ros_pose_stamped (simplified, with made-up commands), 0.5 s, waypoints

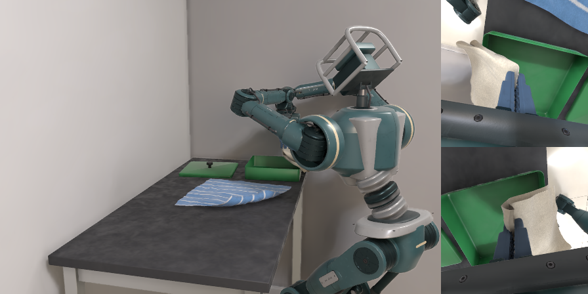R 498 -131 925, 0 0 -100, -78 -62 0, 3. L 417 -28 926, 0 0 -100, 78 62 0, 3. Base. Camera -861 1312 1300, 77 -60 -20, -62 -79 -1
right_pose: {position: {x: 0.4980, y: -0.1311, z: 0.9253}, orientation: {x: 0.901, y: -0.435, z: 0.001, w: 0.002}}
right_gripper: {position: 0.0033}
left_pose: {position: {x: 0.4173, y: -0.0279, z: 0.9262}, orientation: {x: 0.435, y: 0.900, z: -0.002, w: 0.002}}
left_gripper: {position: 0.0032}
base: {forward: 0.0000, left: 0.0000, turn_left: 0.000}

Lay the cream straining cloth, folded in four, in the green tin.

right_pose: {position: {x: 0.5779, y: -0.0669, z: 0.8588}, orientation: {x: 0.900, y: -0.435, z: 0.001, w: -0.002}}
right_gripper: {position: 0.0061}
left_pose: {position: {x: 0.4968, y: 0.0363, z: 0.8596}, orientation: {x: 0.435, y: 0.900, z: 0.000, w: 0.003}}
left_gripper: {position: 0.0059}
base: {forward: -0.0001, left: 0.0003, turn_left: 0.000}
